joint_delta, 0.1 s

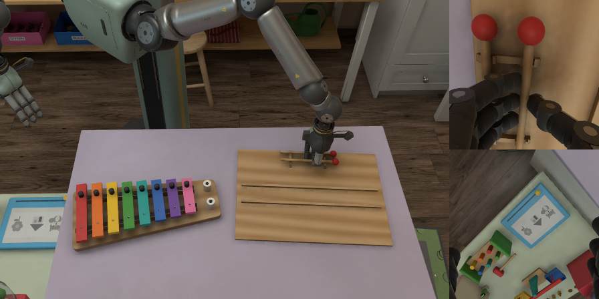R joints 131 3 -110 92 -71 41 88, 483 41 204, 0 0 -100, 0 100 0, 126, tips 0 -75 145, 23 74 147, 0 74 147, -23 74 147. L joints 28 131 -102 85 -25 41 -79, -27 786 39, 0 -1 -100, 81 59 0, 4, tips 0 11 145, 23 -11 147, 0 -11 147, -23 -11 146. Torso joints 590. Base. Camera 845 1113 1210, -49 -38 -79, -63 78 1

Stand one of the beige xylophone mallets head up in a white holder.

R500500500500500500500500 L478526521505493526497496t500490496i500505498m500507497r500505498 B500500500
